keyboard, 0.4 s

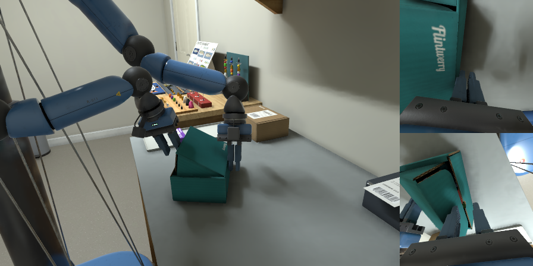R -101 336 719, 28 94 20, -95 24 20, 29. L 75 391 692, -7 94 -34, 98 0 -20, 8. Base. Camera 449, -2 38 93, 100 6 0

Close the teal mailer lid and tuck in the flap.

R> a4 f13 w1 i1 j2
